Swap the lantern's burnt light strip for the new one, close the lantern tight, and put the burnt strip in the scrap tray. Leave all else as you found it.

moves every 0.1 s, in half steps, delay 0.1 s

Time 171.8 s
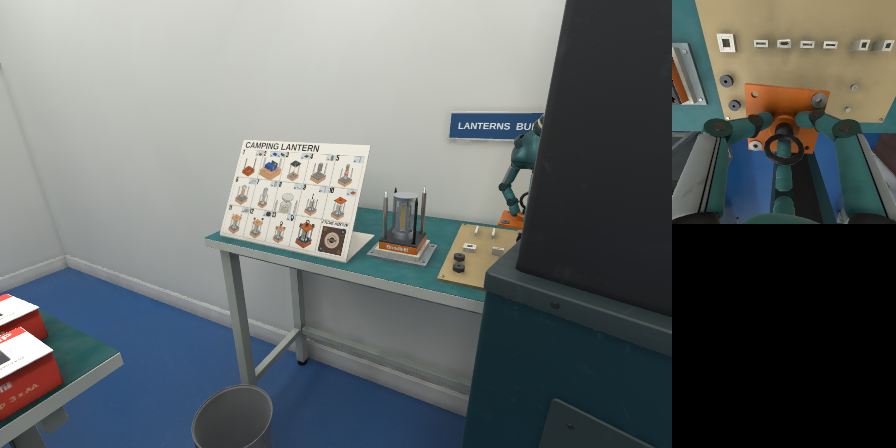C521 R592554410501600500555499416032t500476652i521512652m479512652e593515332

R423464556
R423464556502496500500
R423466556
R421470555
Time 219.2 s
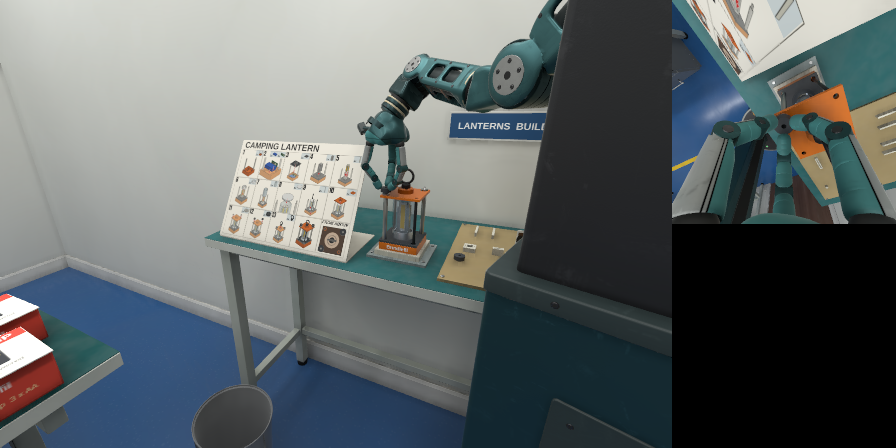C521 R529547441501600500600499509018t500483652i515509652m485509652e571494381

R502494502500422500500i500500501
R500498502500402500500
R498498500500398502500i500500499
R498502498500422502500
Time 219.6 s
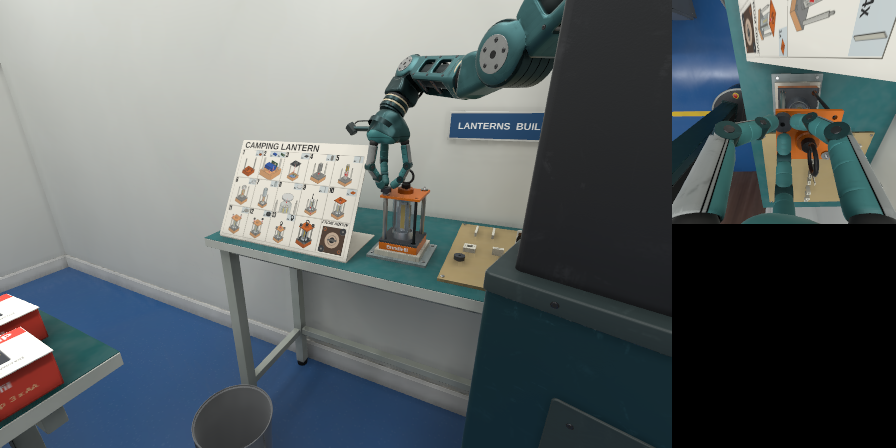C521 R529546441500600500574499567017t500484652i515509653m485508652e567482392

R500512498498476500500
R500518498500530500500
R502514500500574500500
R502512500500600500500i500500501
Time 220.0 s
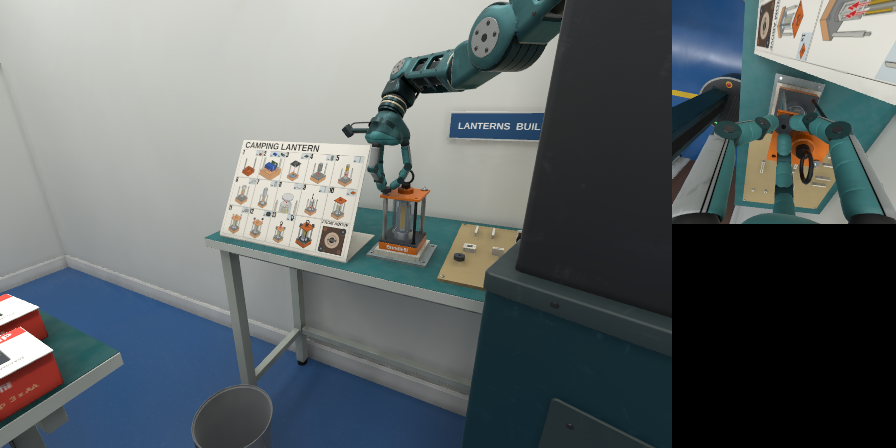C521 R529547441500600500581500559017t500483652i515508652m485508652e568483390

R502512500500610500500
R500508500500590500500
R500498500500532502500
R500494500500474500500
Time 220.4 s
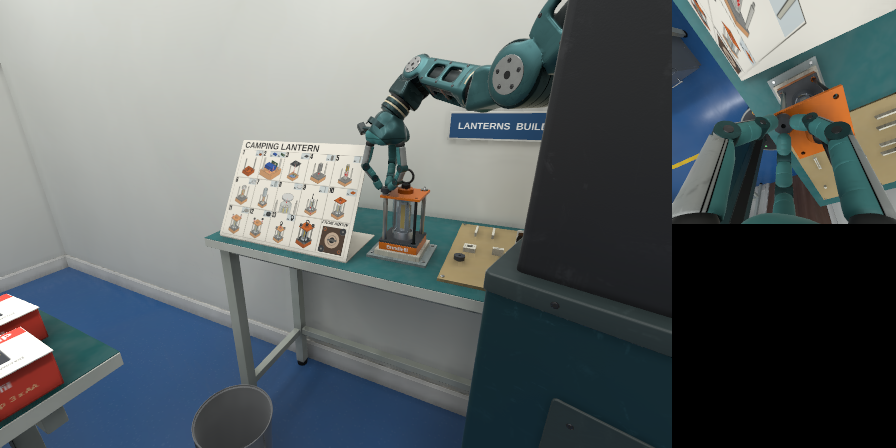C521 R529547441500600500600500508017t500483652i515509653m485508652e571494381

R500494500500430500500
R500496500500404500500
R500498500500398500500
R498500500500414502500
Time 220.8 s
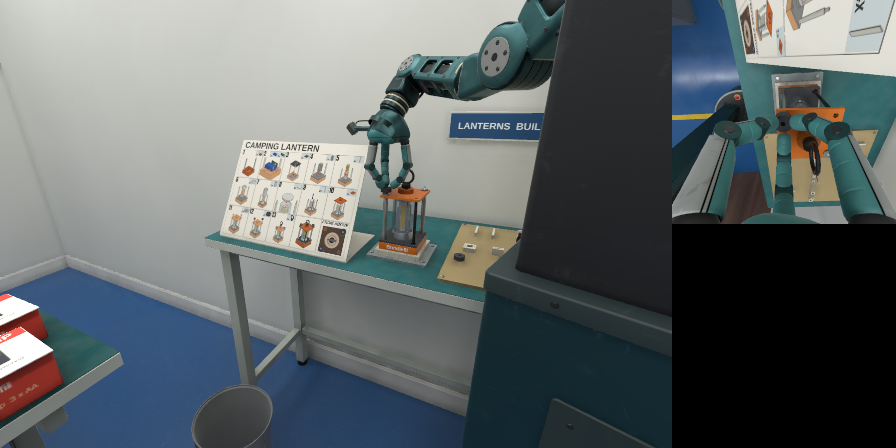C521 R530546441501600500576499565017t500483652i515508653m485508652e567483391

R498510500500464502500
R500518500500520500500
R502514500500568500500
R502514498500596500500
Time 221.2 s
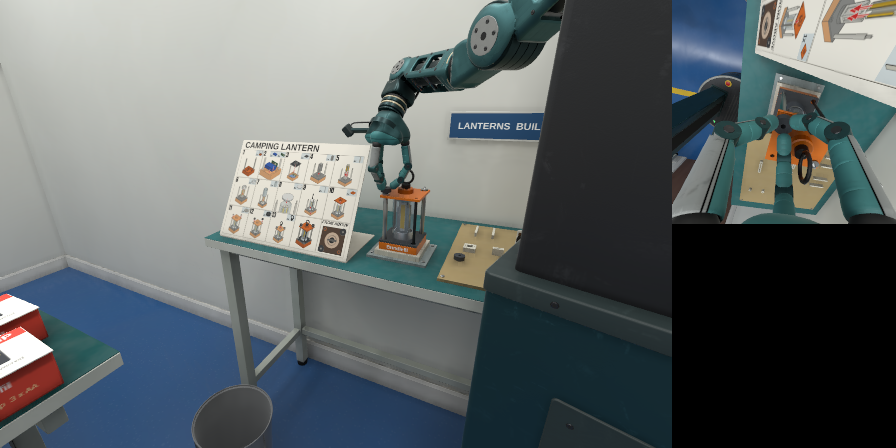C521 R529547441500600501579500561017t500483652i515508653m486508652e567483391

R500514498500608500500
R500510498498598500500
R500502498498546502500i500500499
R500494500500486500500m499501501
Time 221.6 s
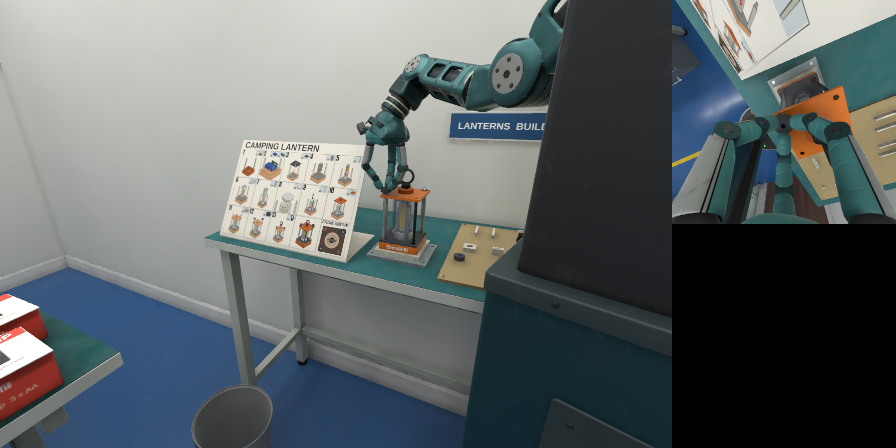C521 R529547441500600500600500507017t500483652i515509653m486508652e571494381

R500494500500436500500
R500496500500408500500
R500498500500398502500
R498500500500406502500i500500501
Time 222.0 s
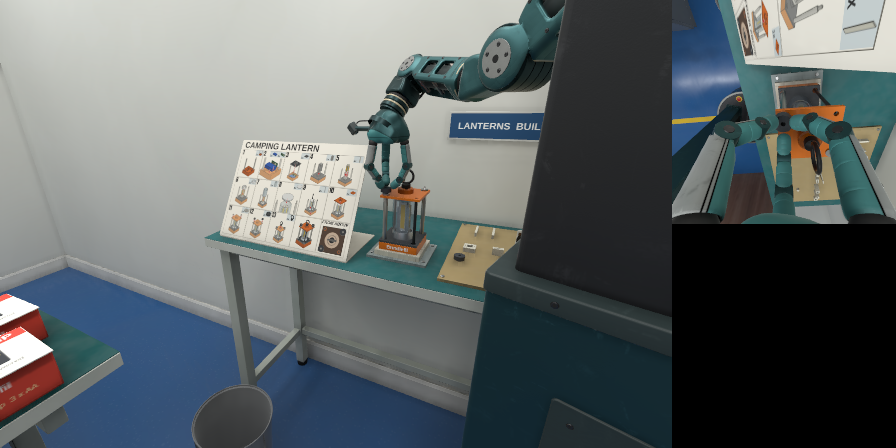C521 R530546441500600500579500562017t500484652i515508652m485509653e568483391

R498508500500452500500
R498516500500508500500
R502516498500560500500
R502512498500594500500m501500500
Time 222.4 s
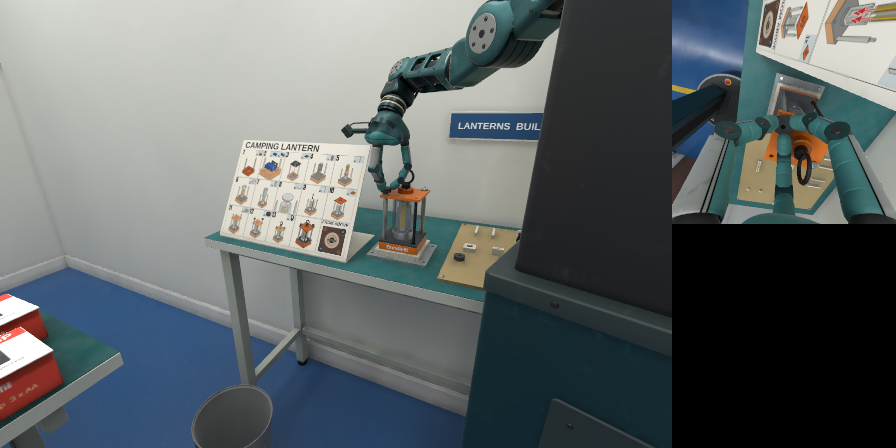C521 R529547441500600500577500564017t500484652i515508653m485509652e567482392

R502512498500608500500
R500512500500604500500t500499501
R500502498500556502500
R500494498500502502500i499500499
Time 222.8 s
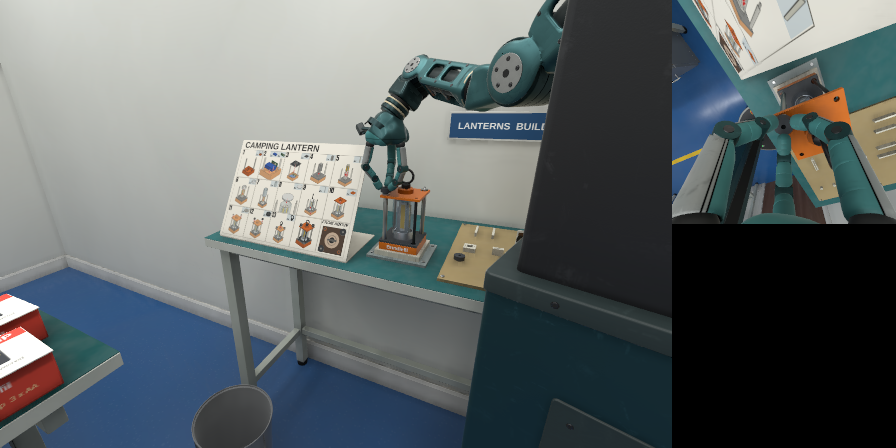C521 R529547441500600500600500507018t500483653i515509653m485509653e571494381

R500494500500484500500m501499500
hold
hold
R500498498i500500501
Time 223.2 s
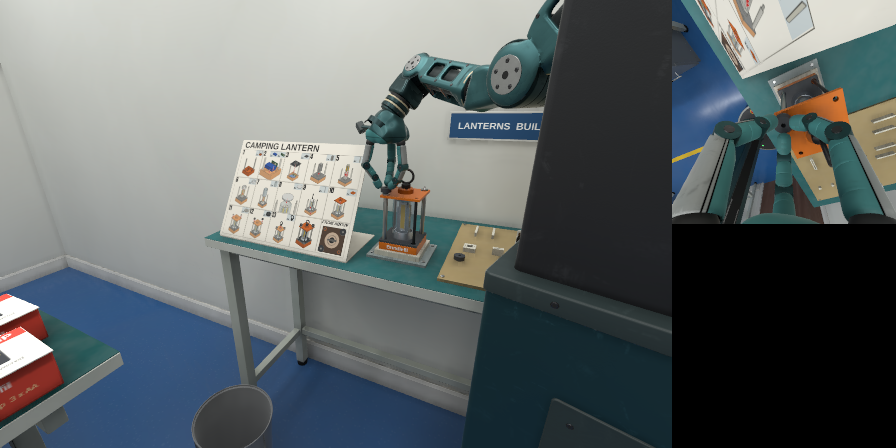C521 R529546441500600500599500514017t500482653i514508652m486508652e571493382

hold
Rt500501499
R500500500500480500500
R500500500500438500500m499500500
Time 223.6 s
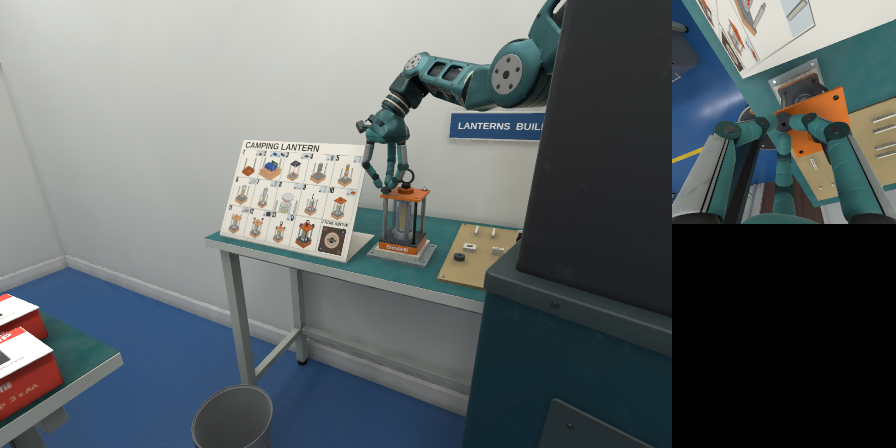C521 R529546441500600500598500519016t500483652i514508653m486508652e571492383

R500500502500406500500
R500500502498398500500
R500502500498418500500
R498510500500470500500
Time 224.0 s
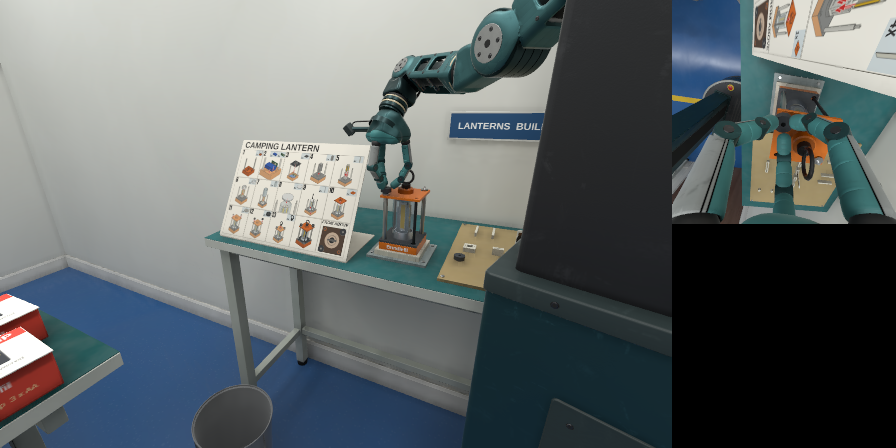C521 R529546441500600500566500575017t500484652i514508653m485508653e566478394

R500516498500526500500
R502514498500572500500
R502512498500600500500t500499501i501500500
R502512498500612500500
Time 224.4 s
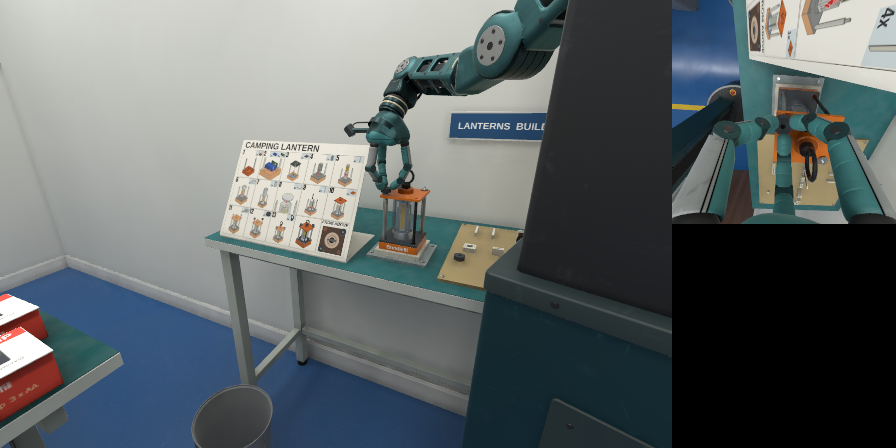C521 R529547441500600501590499543017t500484652i514508653m485509652e569487388

R500510498500594502500t500499501i500500499
R500500498500540502500
R500494498500480500500m501500500
R500494500500432498500t500499501
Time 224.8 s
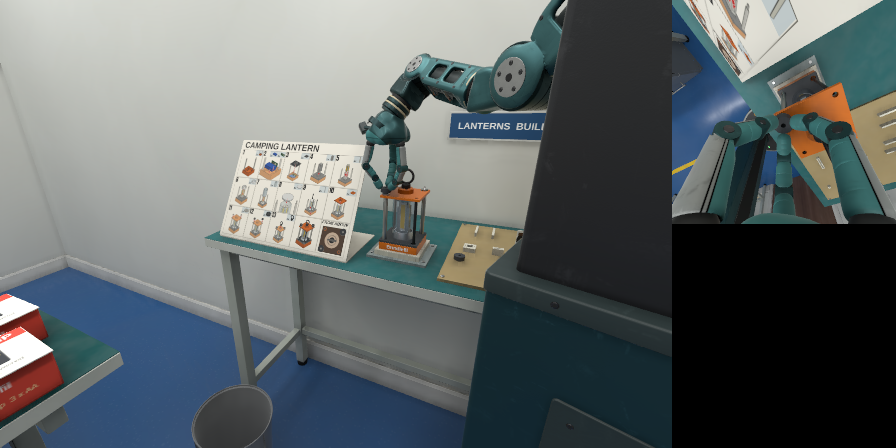C521 R529546441500600500599500513017t500483653i515508652m485509652e571493382

R500496502500404500500
R498498502498396500500i500500501
R498500500498408500500t500501499
R498508498500458502500
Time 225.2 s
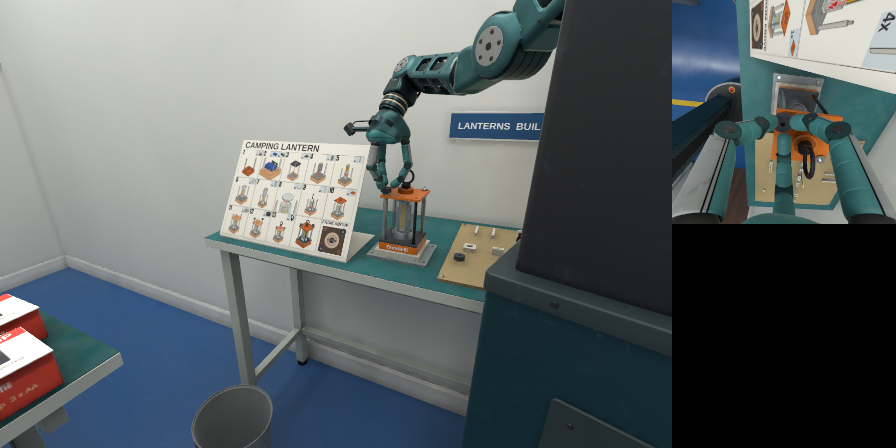C521 R529546441501600500567500574017t500483653i515509653m486508652e566478394

R500518498500514502500
R502516498500564500500
R500514498500596500500
R500514498500610500500m498501502
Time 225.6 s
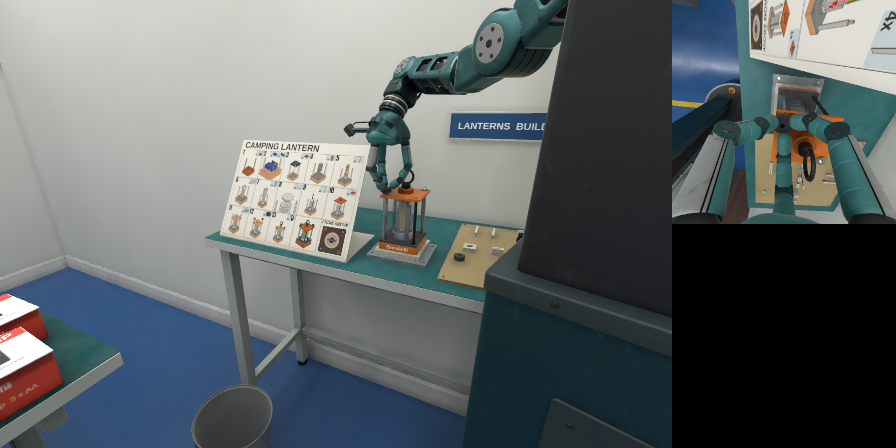C521 R529547441500600501589499546016t500483652i515509653m487508651e569486388

R498512498500602500500
R498504498500552502500t500501500
R498496498500492502500m497502503
R500494500500438500500
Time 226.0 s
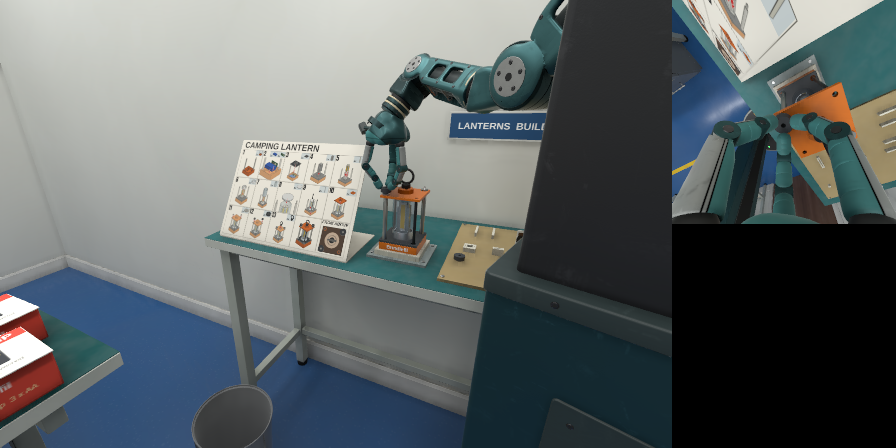C521 R529547441500600500599500511018t500483652i515509653m485509653e571493382

R500496502500406500500m500500501
R500498502500398500500m501499499
R498498500500402502500
R498506498
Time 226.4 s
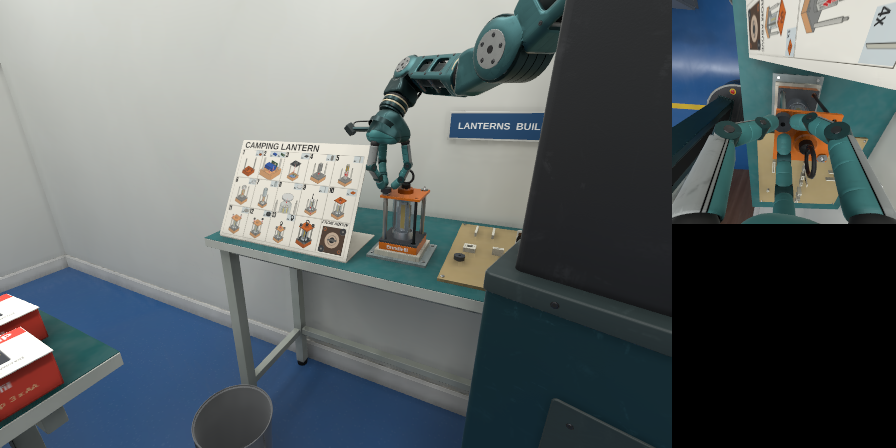C521 R529546441500600500569500573017t500484652i515509653m485509653e566480393

R498516498500502500500
R502516500500556500500
R502514498500592500500t500499500
R502514498500610500500
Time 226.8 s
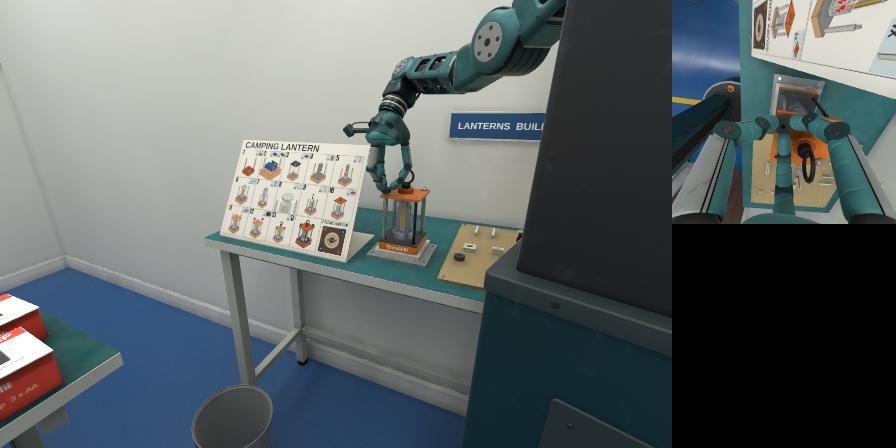C521 R529547441500600501587499550017t500483652i515508653m485508652e569486389

R500512498498610500500i500500499
R500504498t500500501
R500494498500502502500
R500494500500448500500
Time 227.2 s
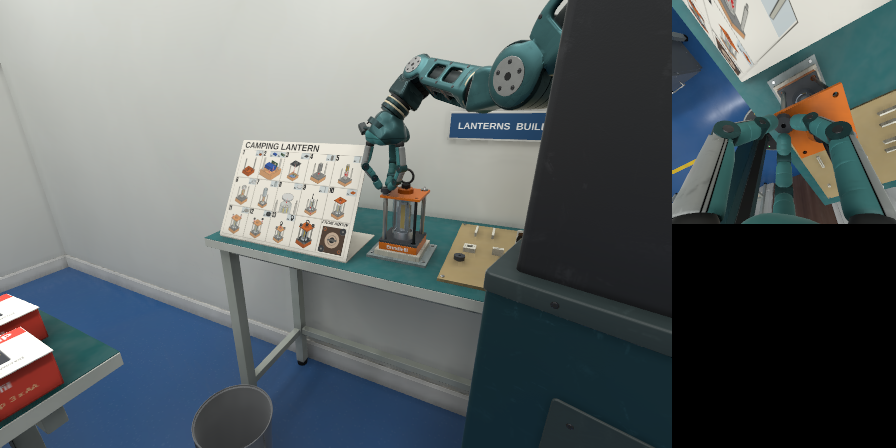C521 R529547441500600500600500509018t500483653i515509652m485509652e571494382

R500496502500412500500
R500498502500398500500i500500501
R500498500500398502500
R498504498500436502500
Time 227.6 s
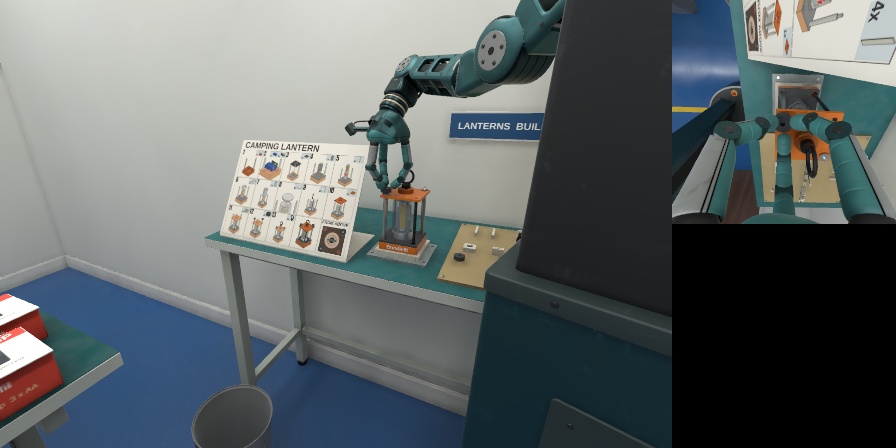C521 R529546441501600500571499571018t500483653i515509653m485509653e566480393

R498514498500492502500
R500518500500546500500
R502512500500586498500
R502512498500606500500
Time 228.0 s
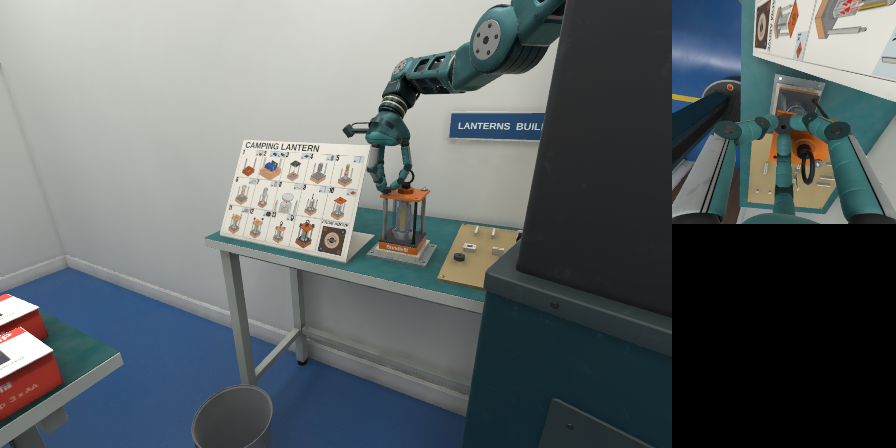C521 R529547441500600500585499553018t500483653i515509653m485509653e568485390

R502512500500612500500m501499500
R500506500500576502500t500501499i499500499
R500496498500516502500
R500492500500458500500
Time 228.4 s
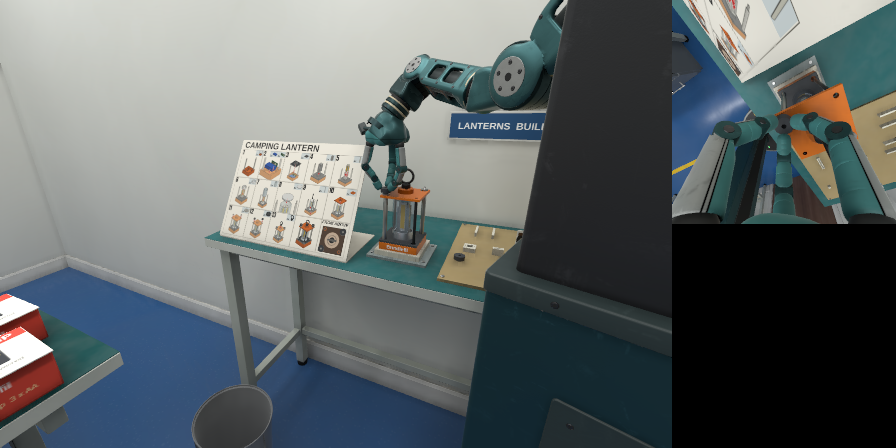C521 R529547441500600500600500507018t500483652i515509653m485509653e571494381

R500494502500416500500
R500498502500400500500
R500498500500400500500
R498502498500424500500
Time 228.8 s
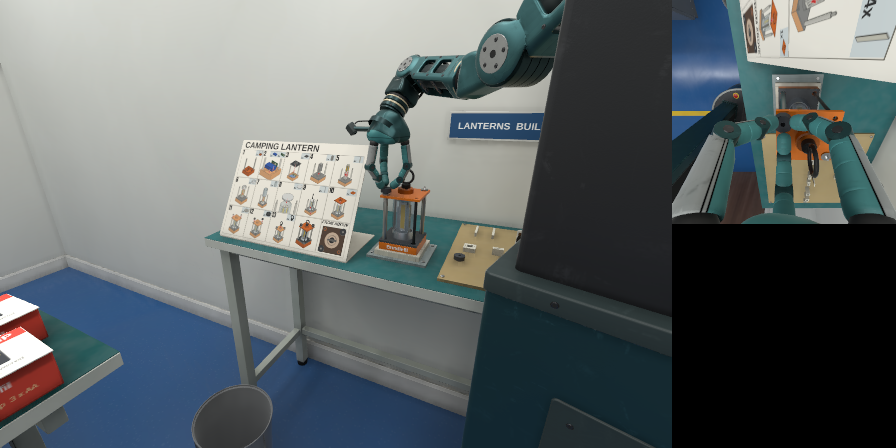C521 R529546441500600500574500568017t500484652i515508652m486508653e567482392

R498512498500476500500
R500518498500532500500
R502514500500576500500m499500500
R502514500500602500500t500500501i500500501
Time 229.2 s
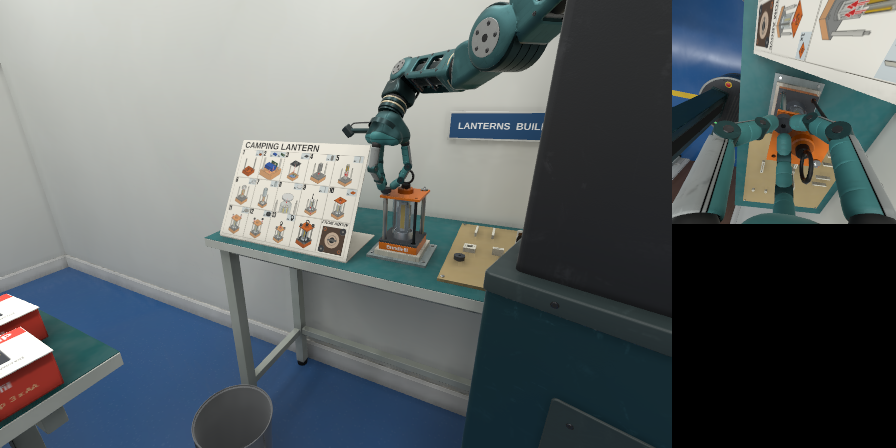C521 R529547441501600501581499558016t500483652i515508652m486508652e568484390

R500514500500612500500m499501501
R498510498500590502500t500500501
R500500498500534502500m499501502
R500494500500474502500
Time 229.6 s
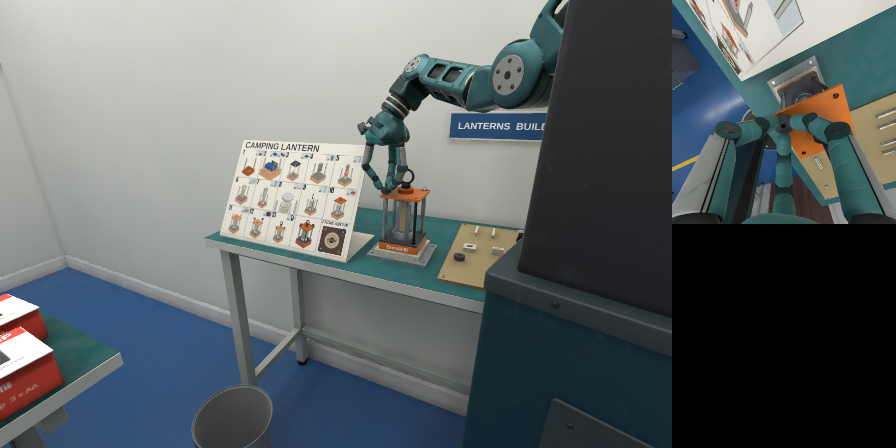C521 R529547441500600500600500506018t500483653i515509653m485509652e571494381

R500496502500428500500
R500498502500404500500m501500500
R498498500500400500500m501500499
R498500498500412500500t500500499
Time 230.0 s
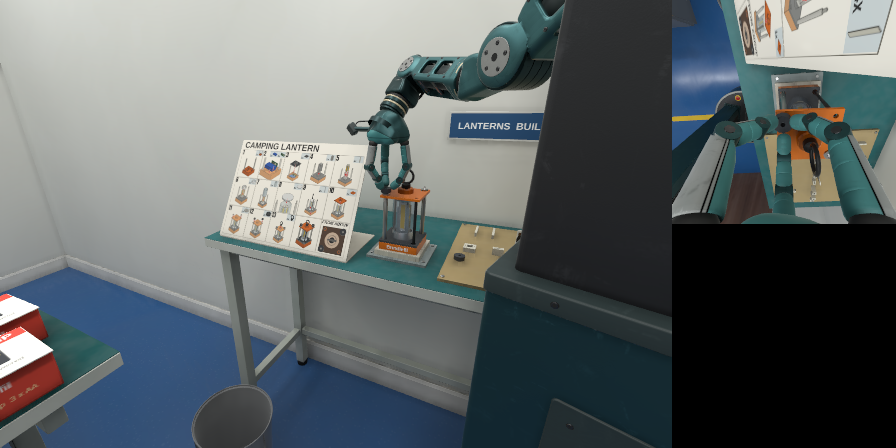C521 R529546441500600500578499563018t500483653i515509653m485509653e567483391

R500508498500458500500
R500516500500514500500
R502516500500564500500
R502512498500596500500
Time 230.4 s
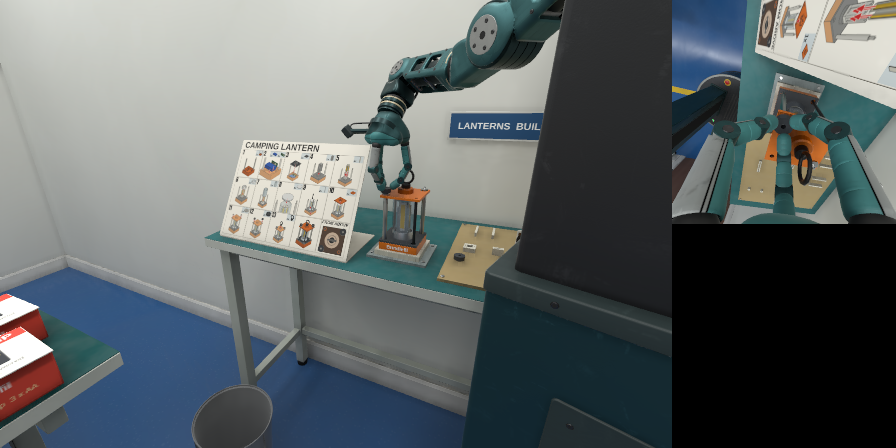C521 R529547441501600501578499563017t500483652i515508653m486508652e567482391

R502512498500610502500i500500499
R500510500500604502500
R500502498500552502500t500501501m499501502
R498494498500500500500
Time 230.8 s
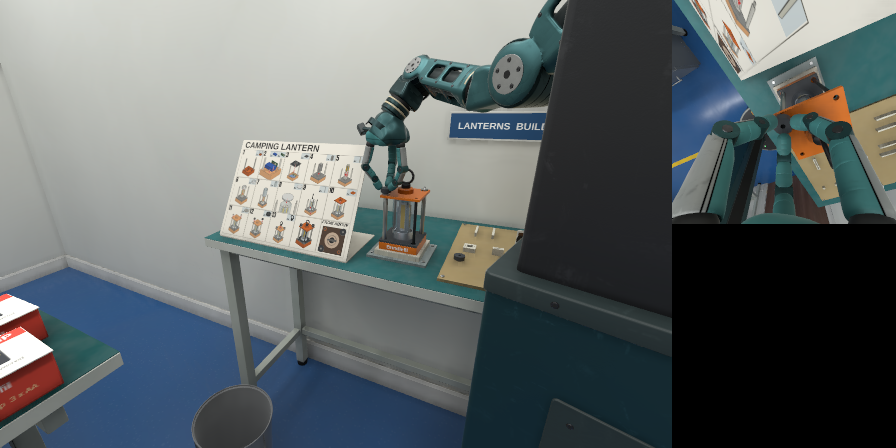C521 R529547441500600500600500506018t500482652i515509652m486508652e571494381

R500492502500486500500i499499500
Rt500501500
Rm501500499
R501500496500500500500
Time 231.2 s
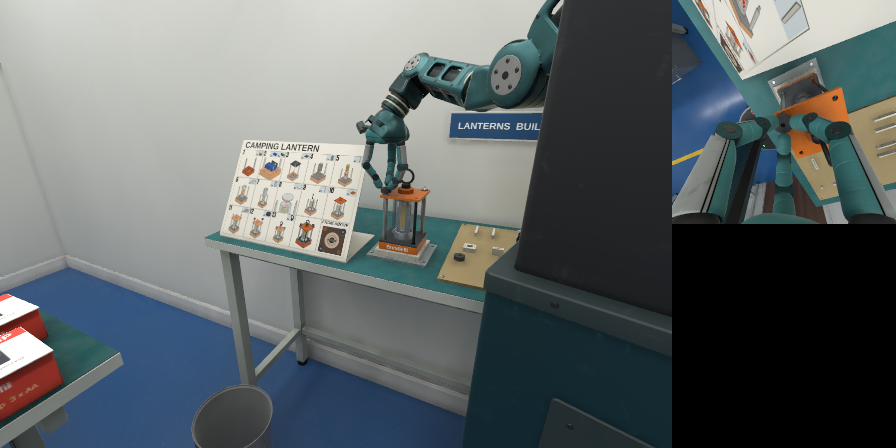C521 R529546441500600500599500512017t500483653i514508652m485509653e571493382

hold
R498500500
R500500502500476500500
R500500502500432500500
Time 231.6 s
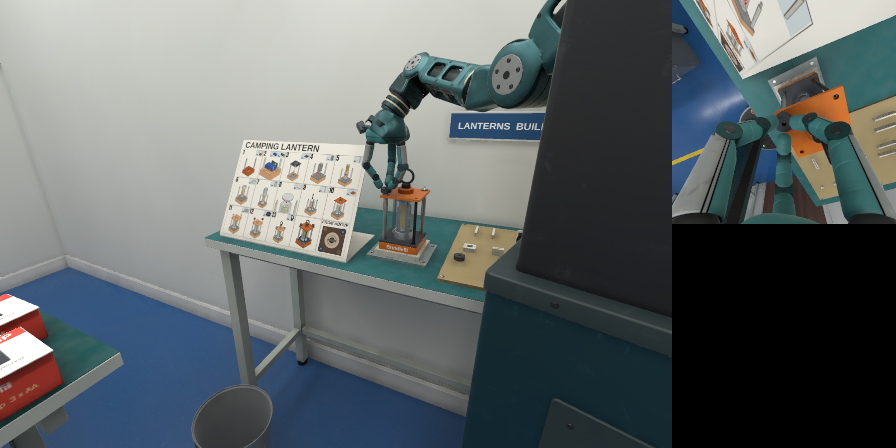C521 R529546441500600500598500519017t500484653i514508652m486508652e571492383

R500500502500404500500
R500498500500400500500
R500502500500420500500
R498510500498470502500
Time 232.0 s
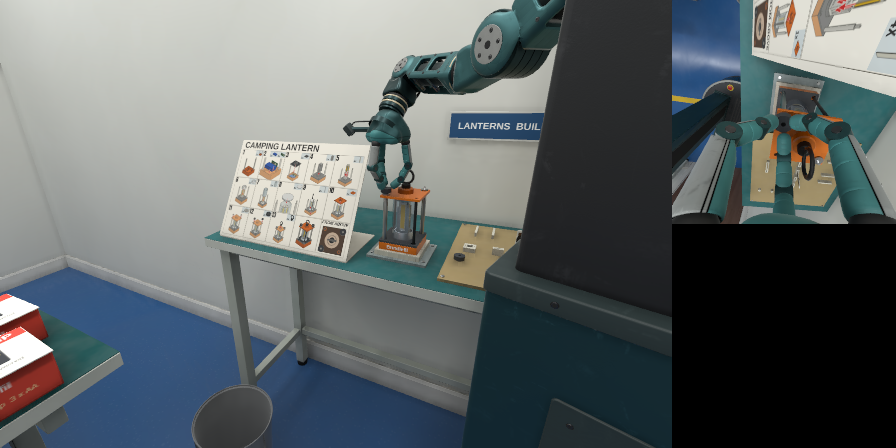C521 R529547441500600501566499575017t500484653i514508652m486508652e566479394

R500516498498524500500t500500499
R502516498500572500500
R502514498500600500500t500499500
R500512498500612500500
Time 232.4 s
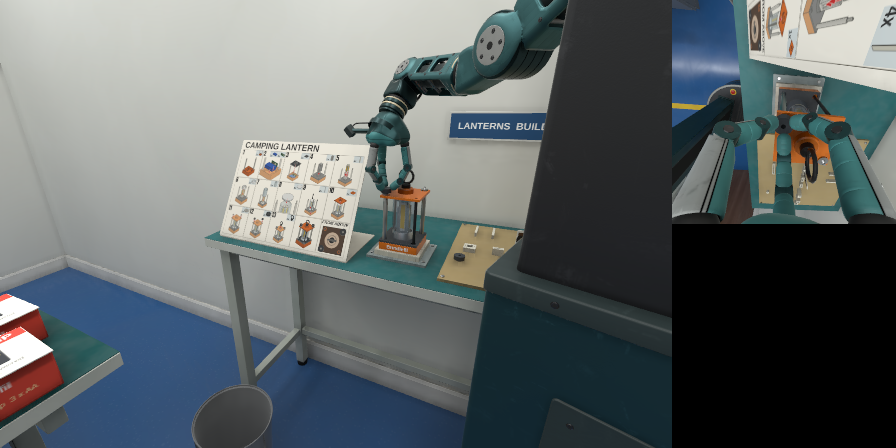C521 R529547441500600500590500543017t500484652i515509652m485508652e569487388

R500508500500596500500
R500498500500540500500
R500492500500494500500
R500494502500486500500
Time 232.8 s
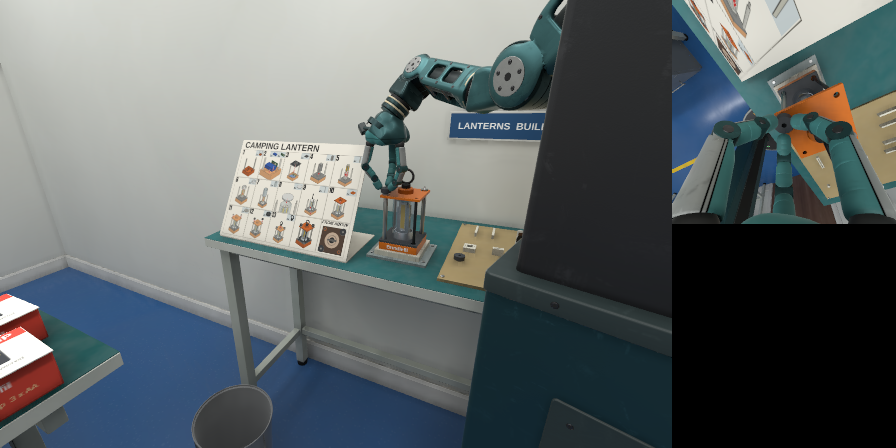C521 R529547441501600500599499510018t500483653i515509653m485509652e571493382

hold
R500498498
hold
R500498498500490502500t500496500i504502500m497502500
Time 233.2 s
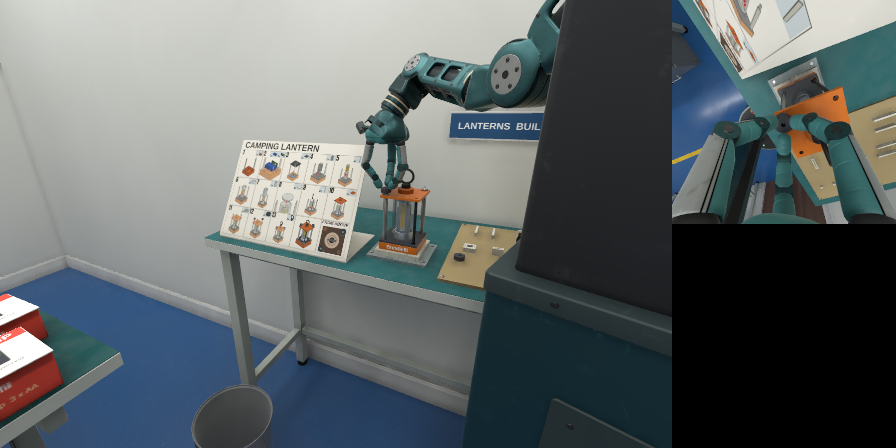C521 R529546441501600500599499512017t500483652i515508652m485508652e571493382

R500500500500456500500t500492500i507504500m493504500
R502500502500426500500i507504500
R500500502500416500500
R500500500500424500500
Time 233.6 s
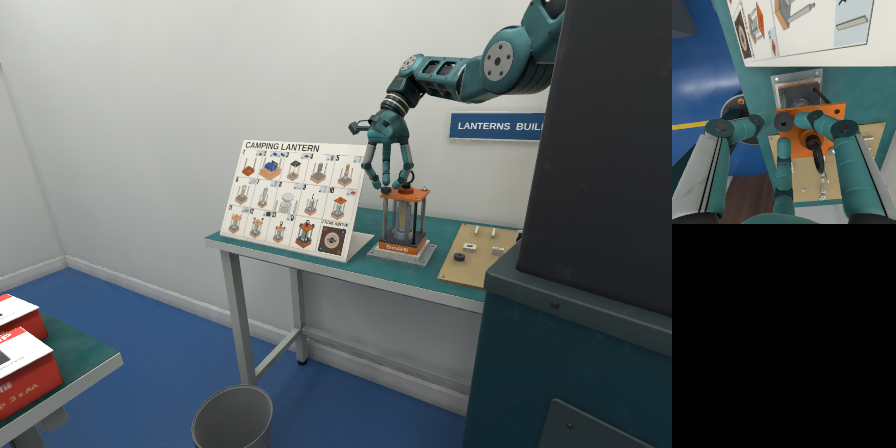C521 R529546441500600500584500554032t500475652i521512652m479512652e568485389

R498498498500456500500
R498502498500482500500
R500512500500484500500
R502518502500480500500
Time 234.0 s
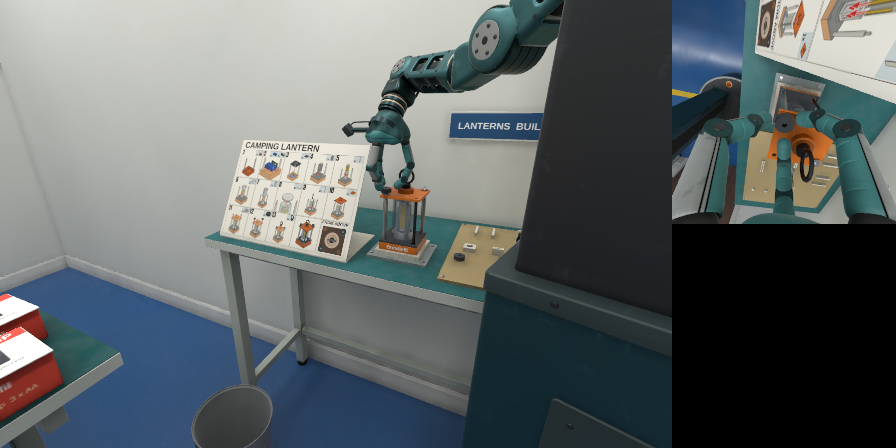C521 R529547441500600500568500573034t500475652i522513652m478512652e566479393

R502516502500486500500
R500510500500492500500
hold
R500500500500500500500
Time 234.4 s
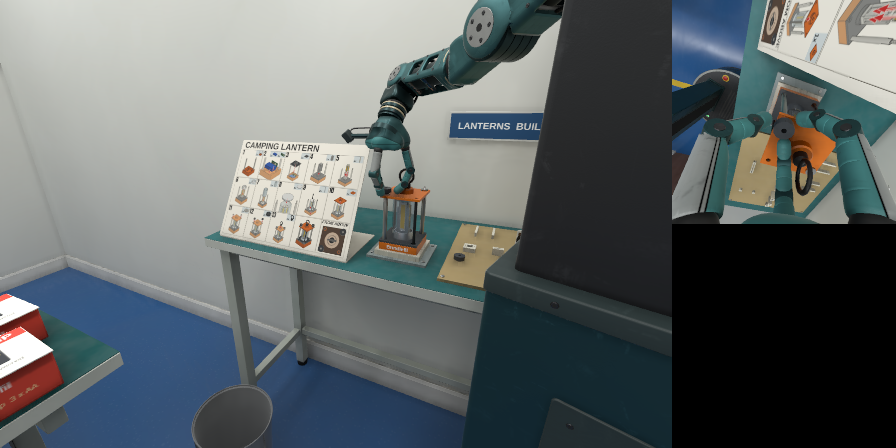C521 R529550441500600500562500578034t500475652i522513652m478512652e565476395

hold
hold
Rt500504500i497498500m503498500
Rt500510500i492495500m508495500
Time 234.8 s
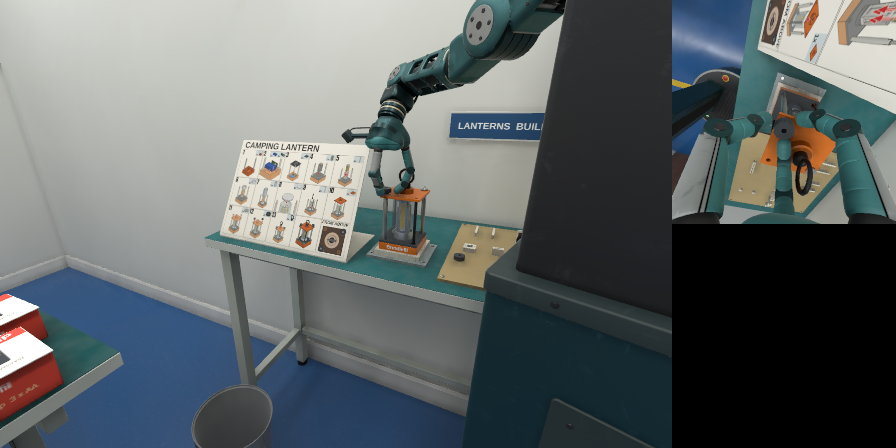C521 R529550441500600500563500578032t500476652i521512652m479512652e565475396

Rt500512500i490494500m510494500
Rt500502499i497498499m503498499
Rt500505496i493496495m507496495
Rt500510493i487492491m514492491
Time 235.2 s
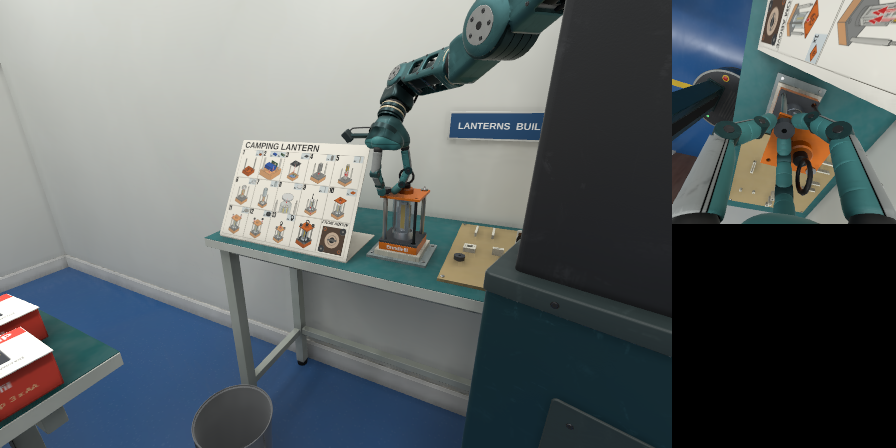C521 R529550441500600500563500578022t500481653i517510653m484509653e565475396

R500500500500510500500t500513493i484491490m516491490
R500498500500536500500
R500498500500562500500i486492492
R500498500502574500500
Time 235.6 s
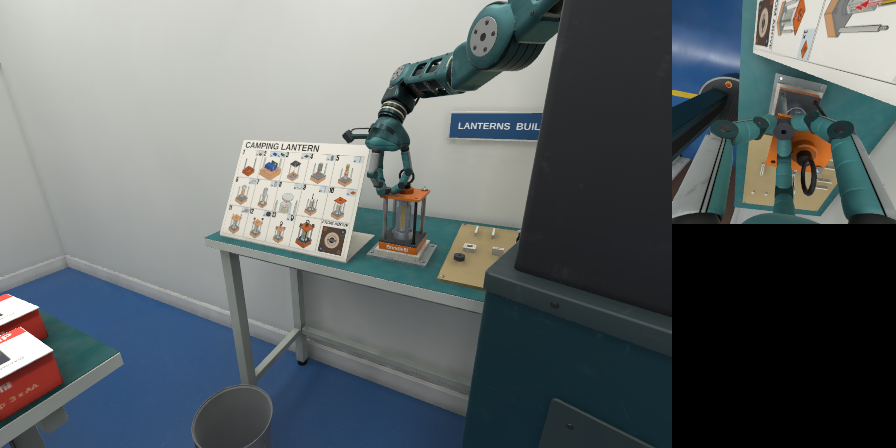C521 R529550441501600500580500560020t500482651i516509651m484509651e567483391

R500498500502576500500
R500498500500576502500
R500498500500568502500
R500498500500540500500
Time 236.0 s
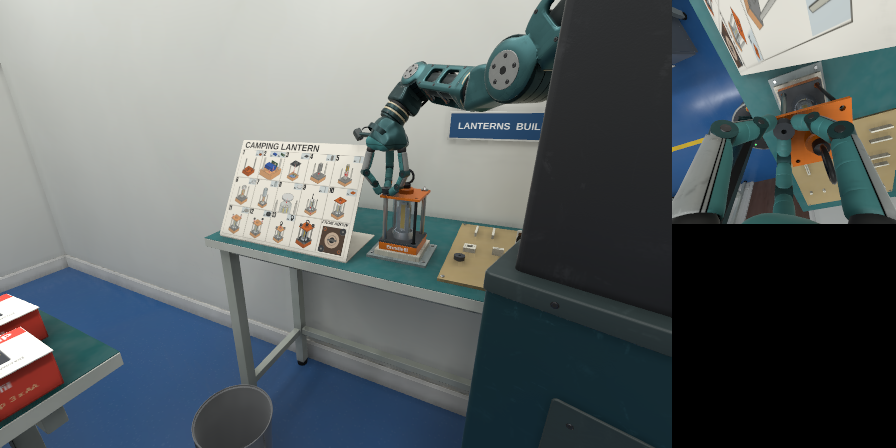C521 R529550441500600500599500511020t500482651i516509651m484509651e571493382

hold
hold
hold
hold
hold
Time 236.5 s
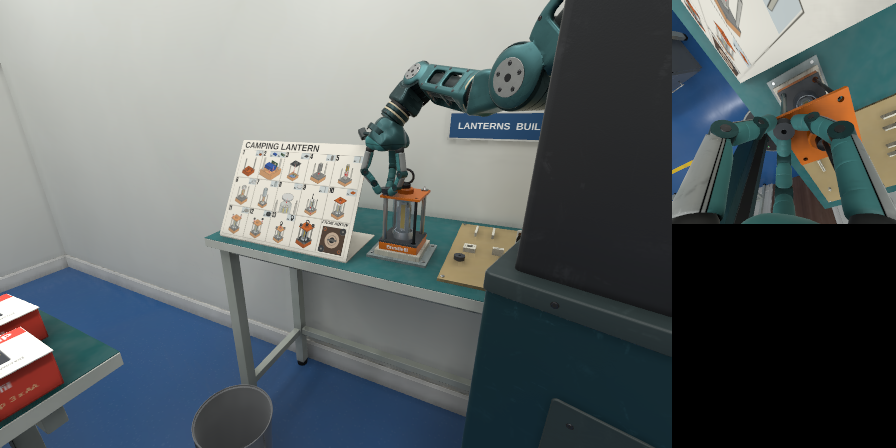C521 R529550441500600500600500506020t500482651i516509651m484509651e571494381

R500496500
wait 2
Rt500508497i491494495m509494495
Rt500502499i498499499m502498499
Rt500499500i501500500m499500500
Rt500499500i501501500
Rt500498500i501501500m499501500
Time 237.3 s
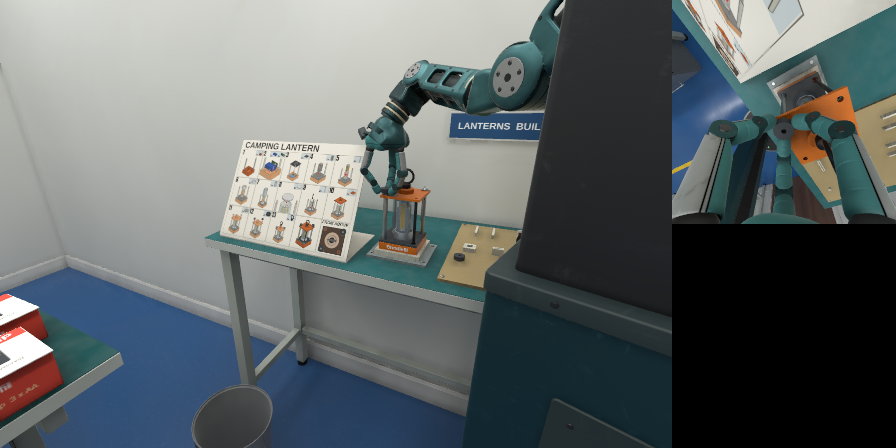C521 R529550441500600500600500506024t500480652i517510652m482510652e571494381

Rt500498500i502501500m499501500
Rt500497500i502501500m498501500
Rt500498500
Ri502501500m498501500
Rt500499500m498501500
R500500498500490500500t500498500i502501500
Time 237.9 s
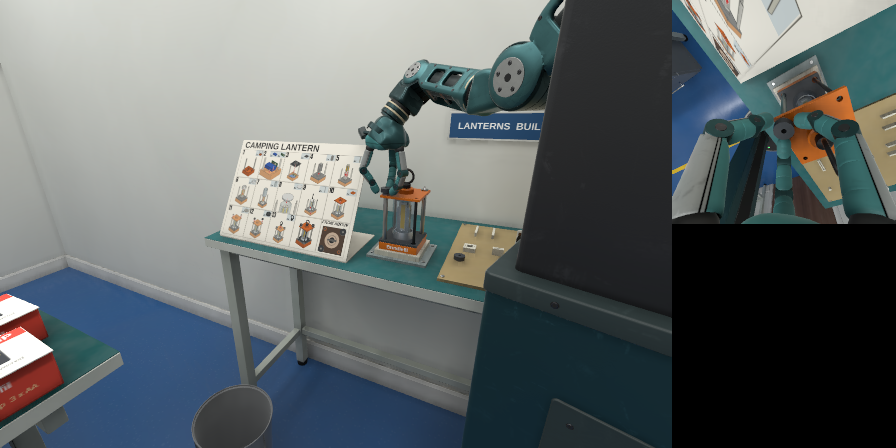C521 R529550441500600500600500506030t500477652i520512652m480512652e571494381

R500500498500462500500
R500500500500438500500
R502500502500428500500i501500500
R500500502500426500500i501500500m499500500
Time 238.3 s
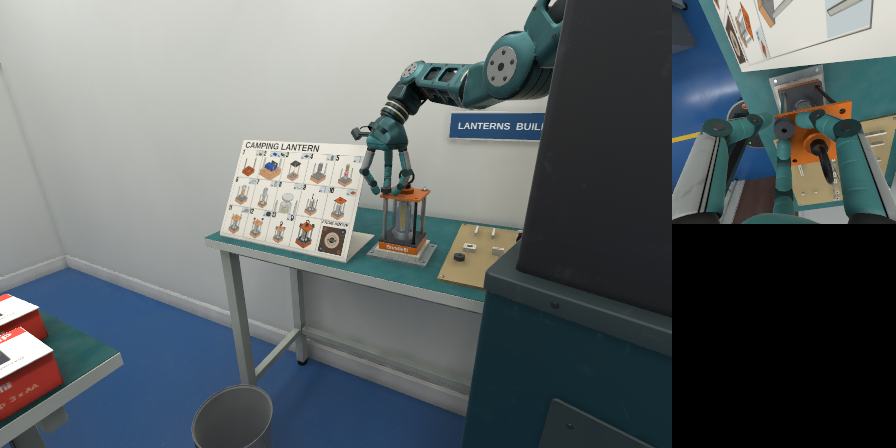C521 R529550441500600500590500543033t500475652i521512652m479512652e569488387

R500498500500424500500i501500500
R500498498500434500500i500500501
R500498498500462500500
hold
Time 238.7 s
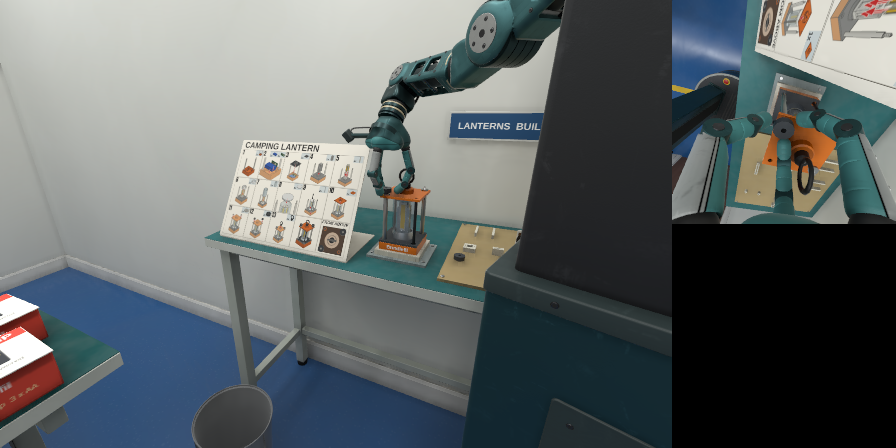C521 R529550441500600500563500578034t500475652i522513652m478513652e565477395

R500500500
hold
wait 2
Ri499499500m501500500
Rt500506500i494496500m505497500
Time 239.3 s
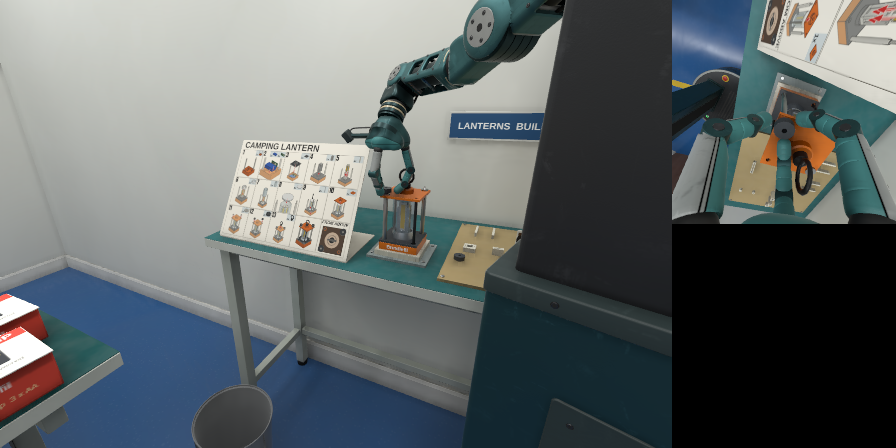C521 R529550441500600500563500578033t500475652i522512653m478513652e565476395

Rt500511500i489494500m510494500
Rt500511500m510494500
Rt500499500i499500499m502499500
Rt500504497i492496495m506497496
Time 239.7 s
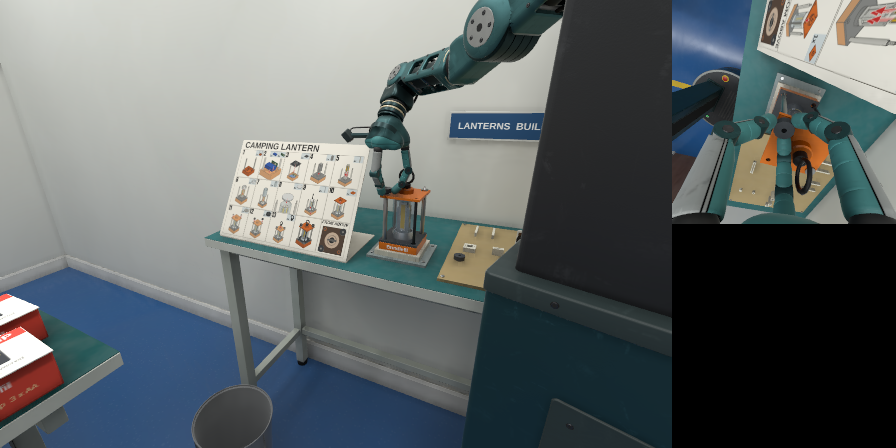C521 R529549441500600500563499578022t500481654i517510654m483510654e565476395

Rt500510495i485492491m513493492
Rt500515493i480488488m518490489
Ri481489489
R500500500500522500500
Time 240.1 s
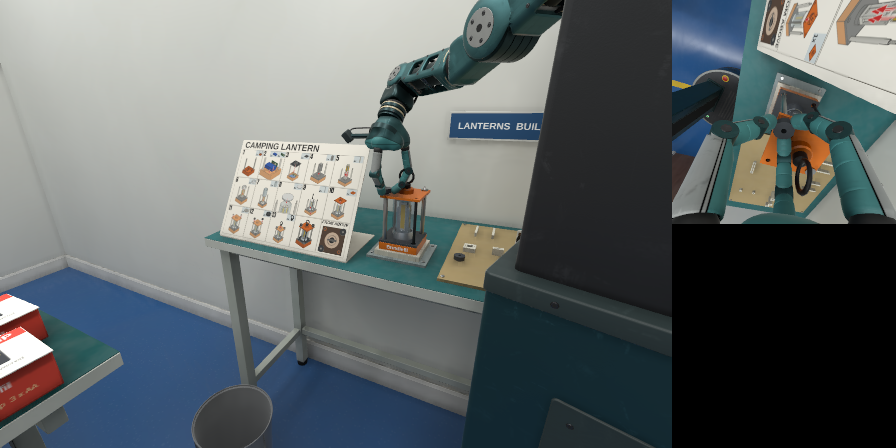C521 R529550441500600500563500578020t500482652i516509653m484509652e565476395

R500498500500552500500
R500498498500570502500
R500498498500574502500
R500500498500574500500
